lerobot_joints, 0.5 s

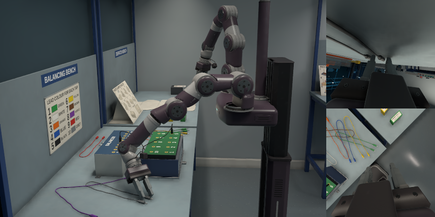R joints 60 -2 14 127 14 28 -36, 241 -452 330, 21 -14 -97, -58 -82 -1, 50. L joints 16 88 28 19 133 -75 138, 439 461 19, -47 61 -64, -79 -62 -1, 29. Torso joints 850. Base. Camera 207 1727 696, 12 -96 -24, -99 -12 -2
{"right_j1.pos": 59.8, "right_j2.pos": -1.7, "right_j3.pos": 14.2, "right_j4.pos": 126.6, "right_j5.pos": 13.6, "right_j6.pos": 28.2, "right_j7.pos": -36.0, "right_grip.pos": 53, "left_j1.pos": 15.9, "left_j2.pos": 87.6, "left_j3.pos": 28.3, "left_j4.pos": 19.1, "left_j5.pos": 132.7, "left_j6.pos": -75.3, "left_j7.pos": 137.7, "left_grip.pos": 31, "t1.pos": 849.8, "forward.pos": 0.0, "left.pos": 0.0, "turn_left.pos": 0.0}

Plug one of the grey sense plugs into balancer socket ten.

{"right_j1.pos": 59.5, "right_j2.pos": -1.7, "right_j3.pos": 14.1, "right_j4.pos": 126.7, "right_j5.pos": 13.3, "right_j6.pos": 28.3, "right_j7.pos": -35.4, "right_grip.pos": 53, "left_j1.pos": 16.1, "left_j2.pos": 88.1, "left_j3.pos": 28.1, "left_j4.pos": 18.9, "left_j5.pos": 133.0, "left_j6.pos": -74.7, "left_j7.pos": 137.7, "left_grip.pos": 0, "t1.pos": 849.0, "forward.pos": 0.0, "left.pos": 0.0, "turn_left.pos": 0.0}
